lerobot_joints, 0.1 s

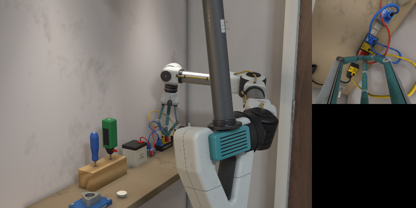R joints 115 55 -99 87 97 -88 15, 691 -387 62, 11 4 -99, 95 29 12, 0, tips 0 -3 199, 1 4 198, -6 7 199. Torso joints 229. Base. Camera -611 755 590, 75 -62 -22, -64 -77 -2
{"j1.pos": 115.0, "j2.pos": 54.8, "j3.pos": -99.5, "j4.pos": 87.0, "j5.pos": 97.3, "j6.pos": -87.7, "j7.pos": 14.7, "grip.pos": 0, "thumb_x.pos": 0.0, "thumb_y.pos": -3.2, "thumb_z.pos": 199.3, "index_x.pos": 1.1, "index_y.pos": 3.6, "index_z.pos": 197.9, "middle_x.pos": -6.3, "middle_y.pos": 6.9, "middle_z.pos": 199.4, "t1.pos": 229.3, "forward.pos": 0.0, "left.pos": 0.0, "turn_left.pos": 0.0}

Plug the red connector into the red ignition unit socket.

{"j1.pos": 114.9, "j2.pos": 54.2, "j3.pos": -99.5, "j4.pos": 86.3, "j5.pos": 97.7, "j6.pos": -88.3, "j7.pos": 14.5, "grip.pos": 21, "thumb_x.pos": 0.0, "thumb_y.pos": 17.3, "thumb_z.pos": 189.8, "index_x.pos": -19.9, "index_y.pos": -10.9, "index_z.pos": 186.4, "middle_x.pos": 19.7, "middle_y.pos": -11.6, "middle_z.pos": 185.9, "t1.pos": 228.2, "forward.pos": 0.2, "left.pos": 0.0, "turn_left.pos": 0.0}
